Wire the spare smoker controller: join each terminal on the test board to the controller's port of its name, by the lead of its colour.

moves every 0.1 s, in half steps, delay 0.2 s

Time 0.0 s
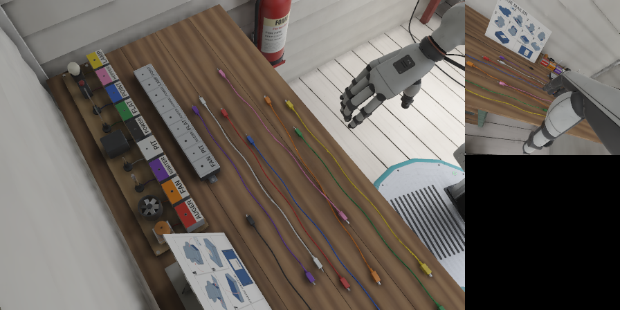C562 R593716402500600501406500467136t521485675i530648677m506649678r482650673l460647646e720634388

hold
R500498500i499500500m500497500
Ri497500500m500473498r500485502l500497502
Ri494500500m501438479r501441491l502469509
Ri493500499m502424446r502417458l509424494
Rm503446440r503431425l510414454
Rm502478458r502469435l506447436
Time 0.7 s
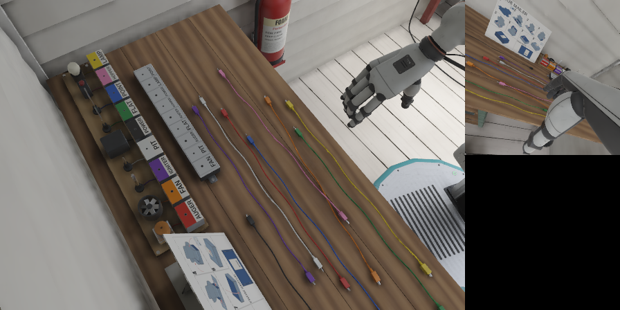C562 R592716402500600501406500467118t521485675i525648677m506599666r483606670l462625654e720634389

Rl501487452
Rm500498491r501500492l499502479
Rm500500493r501500497l501500495
R502496501m500500495l501500497
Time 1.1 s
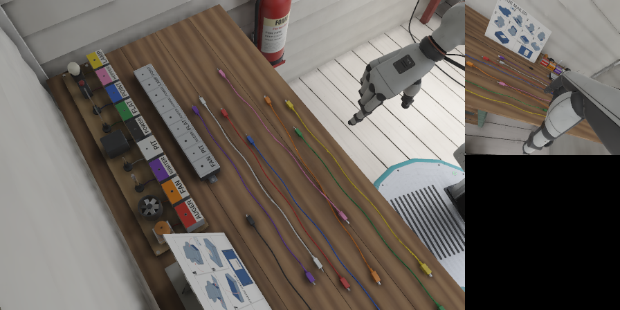C562 R592716402500600501406500467097t521484675i522643678m509562612r485557596l469555591e720634388

R502482501l501500497e500484500
R500466500e500466500
R500454500e500458500
R501450498e500460500
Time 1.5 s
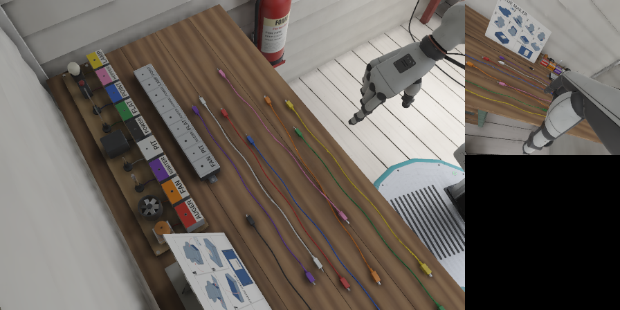C562 R592713402500600501406500467097t521484675i522643678m509562606r486557594l469555586e720631388

R502452501e503460499
R502458501e500460500
R502462501e500460500
R501464498e500460500
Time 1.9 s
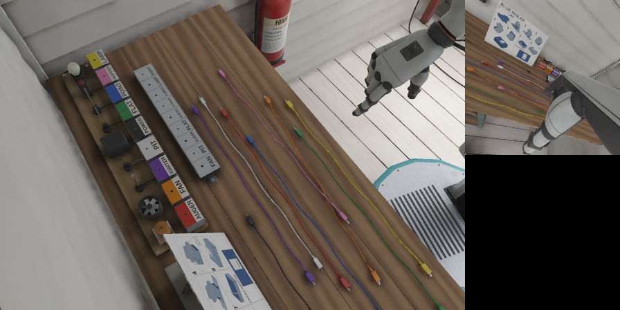C562 R592703402500600501406500467097t521484675i522643678m509562606r486557594l470555585e720622388

R500462500e500460500
R500464500e500460500
R502474501e497462501
hold
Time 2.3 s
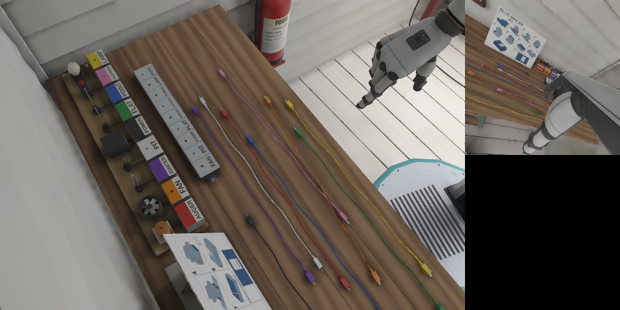C562 R592694402500600501406500467097t521484675i522643678m509562606r486557594l470555585e720613388

R500498500
R500498500
hold
hold
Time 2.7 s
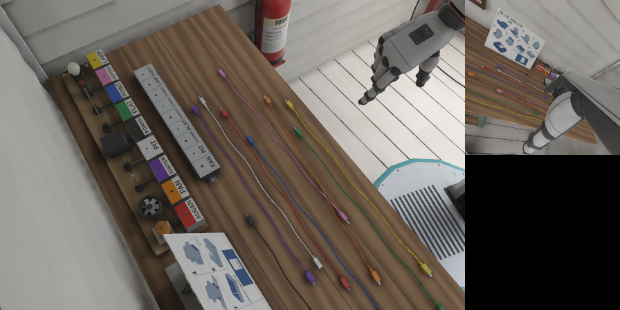C562 R592692402500600501406500467097t521484675i522643678m509562606r486557594l470555585e720611389

R496504491500498500500t500503501i500499500
R491510476499494497500t500508501i500493500
R485524448499488494500t500511501i500491499
R479534424498482492500t500512500i500492499
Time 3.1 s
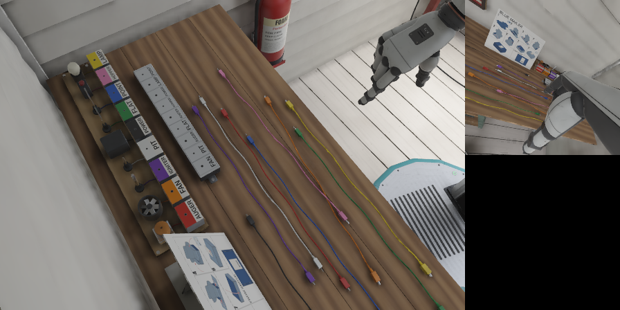C562 R592693399501600500406501465091t522488676i522639679m509562606r486557594l470555585e718610389

R478540409499478490500t500512500i500492499
R478540406500478493500t500513500i500488500
R469544417508488495500t500513500i500487500
R457548429517498499500t500512500i500487500
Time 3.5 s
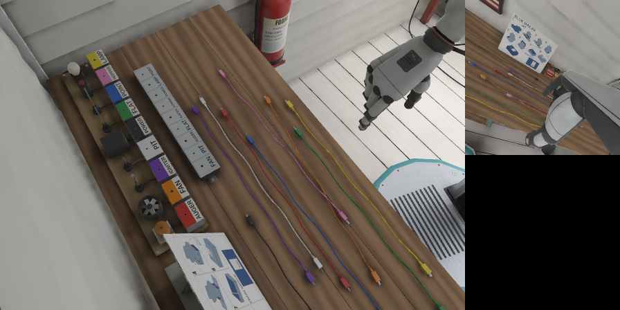C562 R587701383507600501412507453072t522502677i522628678m509562606r486557594l470555585e708610391

R443544437522504506500t500511500i500487492
R431536437523508516500t500510497i500488486
R432524430519506523500t500509491i502488480
R439516420512500526500t501510483i502490486
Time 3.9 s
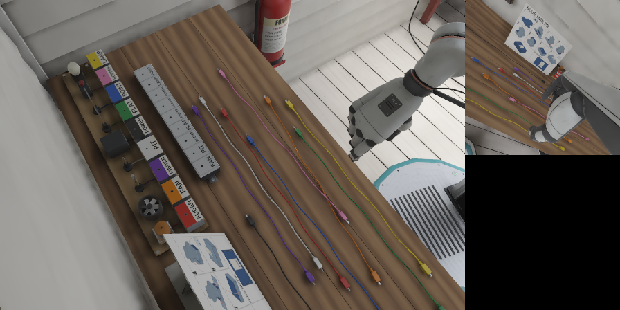C562 R574712367506598517412513455044t522519676i522607670m509562606r486557594l470555585e695612388

R446512413506496525500t500506487i501490494
R455512409503494523500t500504490
R466512406498492522500t501508493i500495500
R474512402496490521500t502512495i501496499
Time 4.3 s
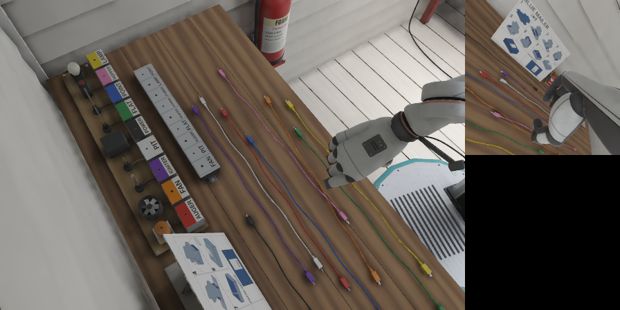C562 R560715349490597524411502454028t522529660i524595657m509562605r486557594l470555585e686615382

R478510402493490519500
R479506405490488520500t501507499
R478492418485490521500t500497499i500496499
R474476432479490522500t500497500i500499500
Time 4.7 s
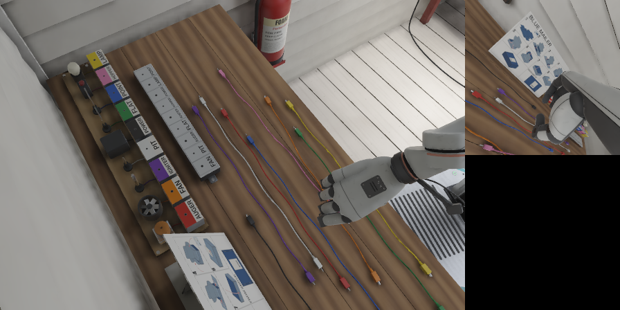C562 R554718329478595520415491448015t524540655i525591656m509562605r486557594l470555585e681618376

R476474436476488520500t500502500
R484480434472486515500t501508498i501494498m500500498r500501498l501501498
R495488447476488509500t500502500i499500500m500500501r499500500l501501500
R503496472486490503500t500500501i499501501m500500501r500500501
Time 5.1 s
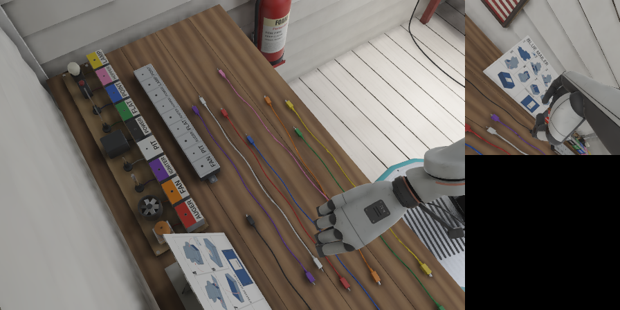C562 R548714310462593501423469444012t524542654i525589656m509562605r486557593l470555584e679619373

R508502484491492499500l500500501
R509504485492492498500
R509506485493492496500
R509504485493492496500
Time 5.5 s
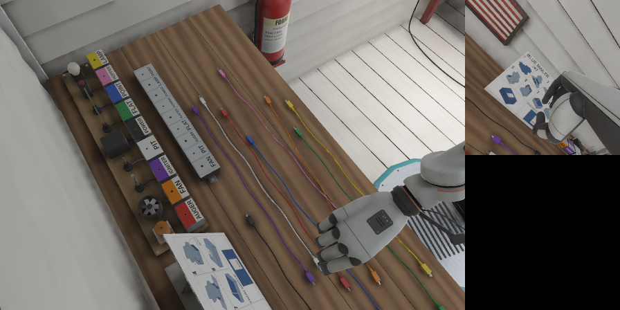C562 R549714303461592492427464442012t524542655i525590657m509562606r486557594l470556585e678619373

R509504485493494496500
R510506483493494496500
R524520472490488489500
R540534461487482483500
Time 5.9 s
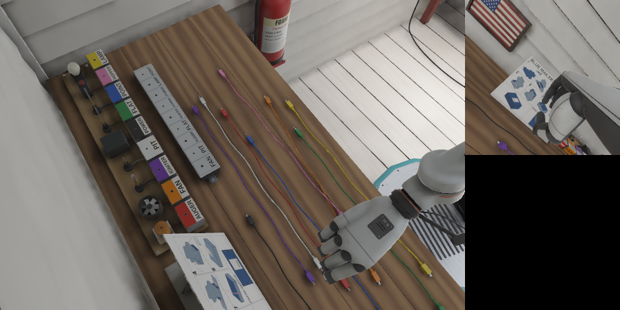C562 R551716299464592487429463440012t524542655i525590657m509562606r486557594l470556585e676620372

R554544458489480477500
R567550464491480473500
R573550477496482469500
R576548488498484466500
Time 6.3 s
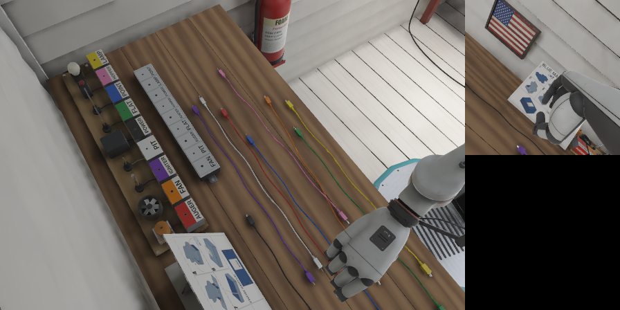C562 R563726289482595475433470433012t524542655i525590657m509562606r486557594l470556585e673622371

R575546497502486466500
R570540505505488468500
R561532512506490471500
R548524513507494476500
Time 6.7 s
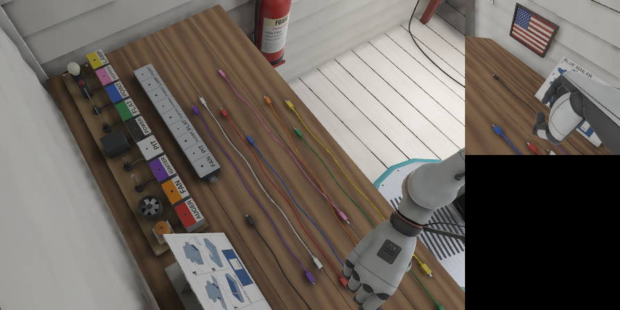C562 R580736288508597476435487425012t524542655i525590657m509562606r486557594l470556585e671624369

R530514512505496484500
R519504507504498490500
R509500505
R503498502
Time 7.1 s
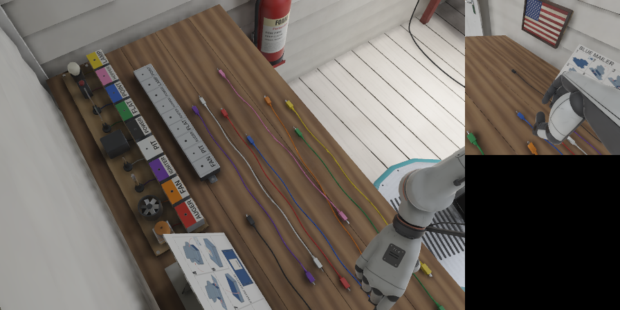C562 R588741290521596480436498423012t524542655i525590657m509562606r486557594l470556585e670624369

hold
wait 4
R502496504
hold
hold
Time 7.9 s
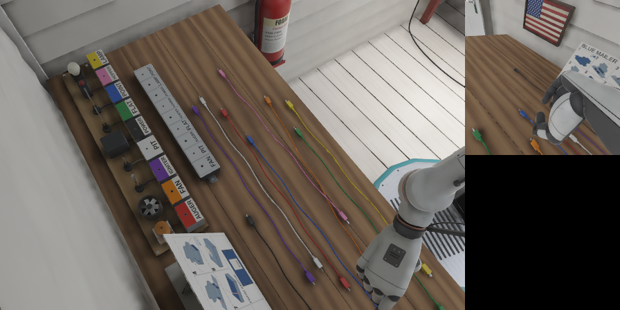C562 R589741290522596481436499423012t524542655i525590657m509562606r486557594l470556585e670624369

hold
hold
B503496500
B507488500
B512480500
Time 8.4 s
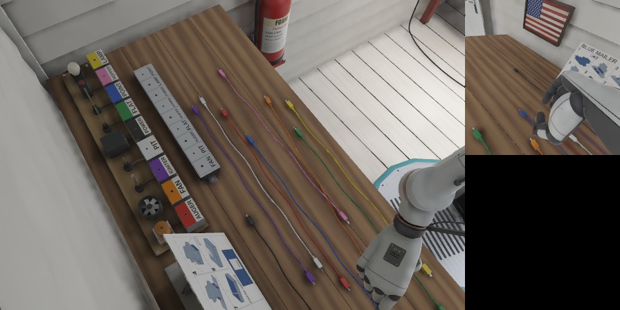C562 R589740290522596481436499423012t524542655i525590657m509562606r486557594l470556585e669624370

B517472500
B522465500
R501498503 B526459500
B529453500
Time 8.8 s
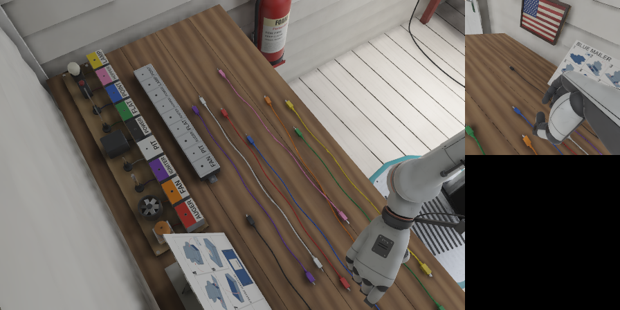C562 R580740297521596481436499423012t524542655i525590657m509562606r486557594l470556585e659624378

B531449501
B533446501
B535444500
B535442500
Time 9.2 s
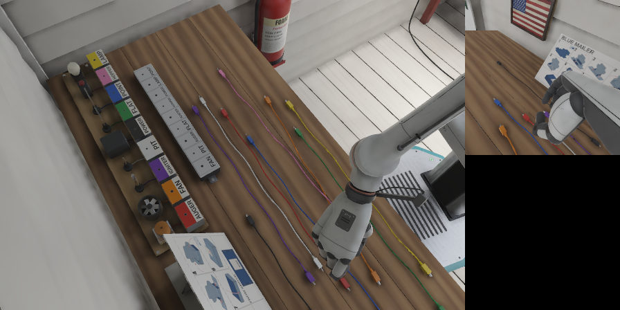C562 R561740313522596481436499423012t524542655i525590657m509562606r486557594l470556585e639624394

B535442500
B535444500
B533447500
B530451501
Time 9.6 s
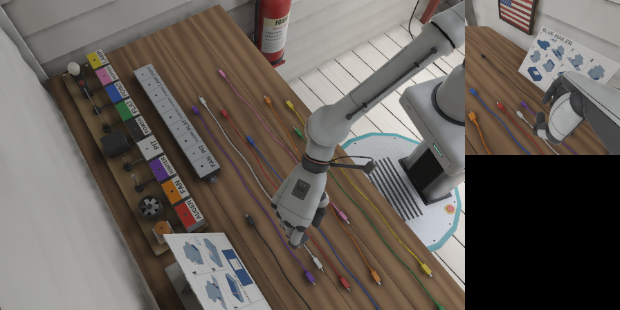C562 R535740334522596481436499423012t524542655i525590657m509562606r486557594l470556585e615624413

R503498502500498500500 B527455501
B524461500
R503498499500500500500 B520468500
B516475500
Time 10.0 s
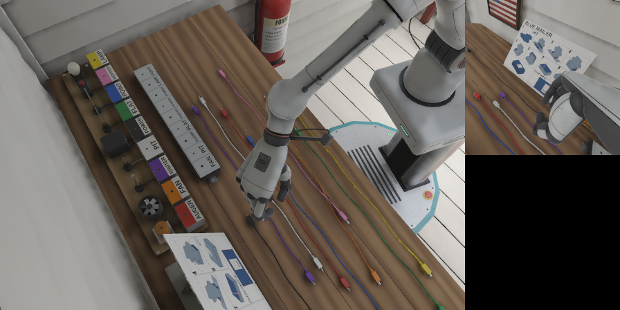C562 R518740347522596481437499422012t524542655i525590657m509562606r486557594l470556585e597624428

B511483500
B506491500
hold
hold
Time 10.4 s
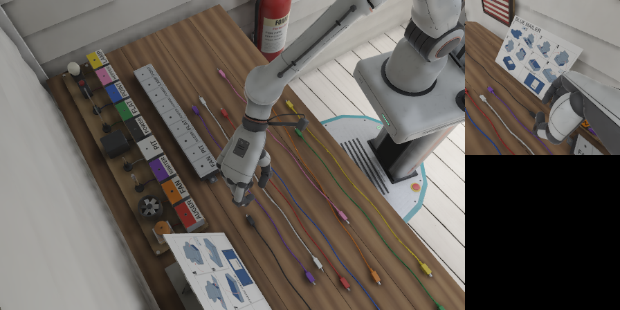C562 R509740355522596481437499422012t524542655i525590657m509562606r486557594l470556585e589624434

R510502495t500502500i500499500 B500500500
R519506488t500505499i500497499m500500499r500500499l500500499
R538512472498502499500t500503500i500498500m500501500r499500500l500499500
R558516458495508497500t500503499i500497499m500500499r500500499l500500499
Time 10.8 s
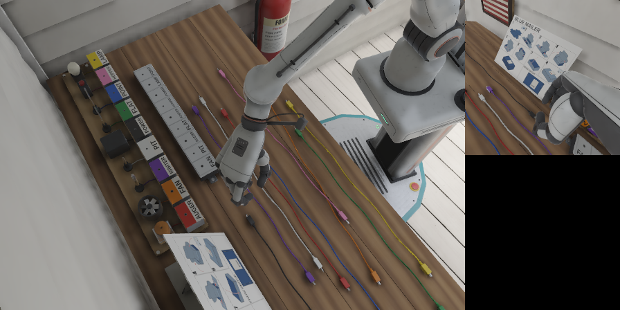C562 R510741353522596481437499422011t524543655i525590657m509562606r486557594l470556585e590624433

R572522448491516495500t500505498i501494498m500500496r500500496l501501496
R576524446489522491500t500499500i500499500m500500501r500500501l501500500
R571524450487524490500t500498501r500500502
R565524455486522492500
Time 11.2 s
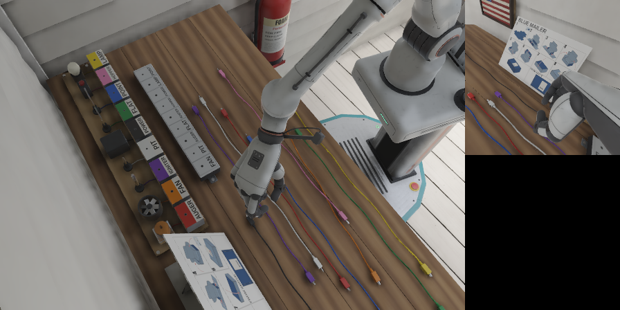C562 R523745343524594475431498428003t524549653i525585656m509561602r486557591l470556582e595622430

R559526461486520492500i500501500l500500501
R551526466489520491500
R547526470491518492500
R543528472490516494500
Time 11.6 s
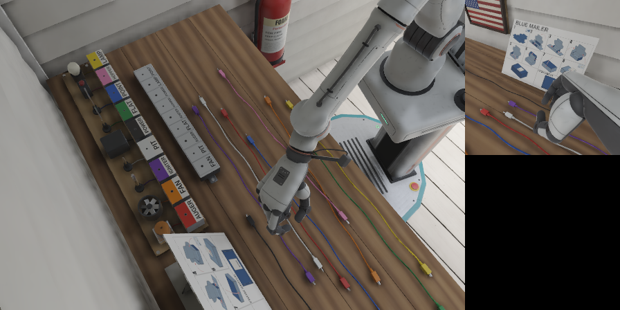C562 R537751332525589462419497441008t524546655i525588657m509562606r486557594l470555585e599622425

R539534475490516494500
R535540477490516494500
R525538482493514496500
R518532490495510497500
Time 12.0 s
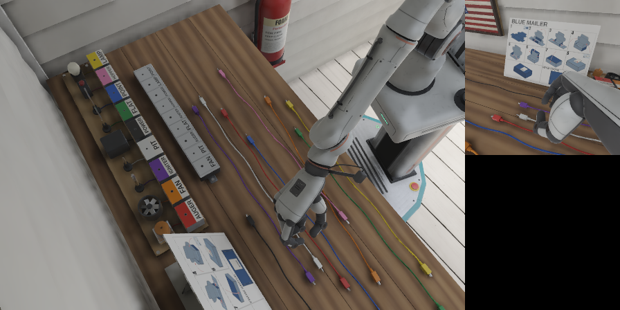C562 R546758324524585453413498451008t524546655i525588657m509562606r486557594l470555585e599625419

R512520496
R508512498
hold
hold
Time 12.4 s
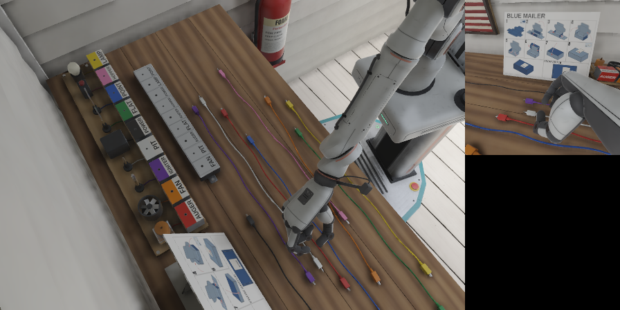C562 R550765322523583449410499456008t524546655i525588657m509562606r486557594l470555585e598628414

hold
hold
R503504495
R507514485500496500500
R510526476500492500500
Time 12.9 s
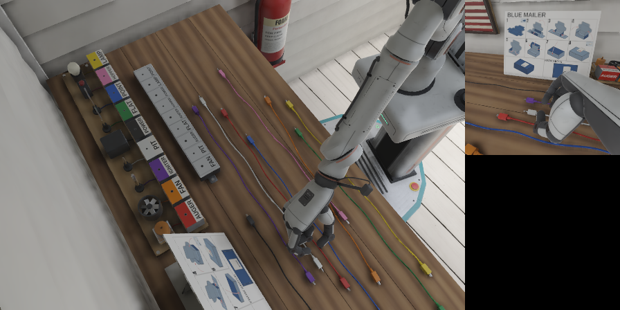C562 R550766321523583449410499457008t524546655i525588657m509562606r486557594l470555585e598628414

R511530474498492499500
R509528477497494501500
R507526485499496502500
R505522491500496500500
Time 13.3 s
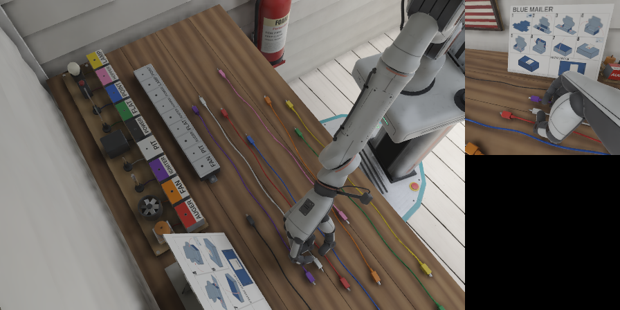C562 R552772315526583450413499451008t524546655i525588657m509562606r486557594l470555585e595634408

R502516497
R502510501
R502508504
hold
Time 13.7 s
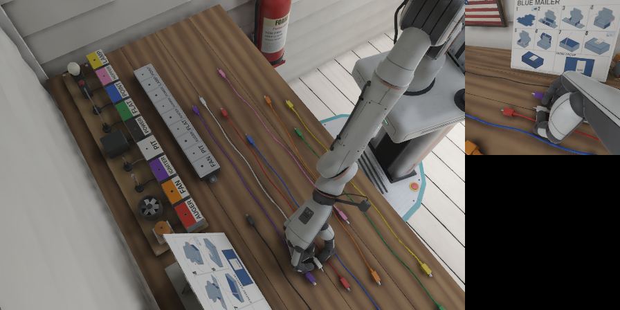C562 R553776313527583451414499450008t525546654i525588656m509562606r486557594l470555585e593637405

R503506502500500500500
Rt498500501
hold
Rt499502501i500498501
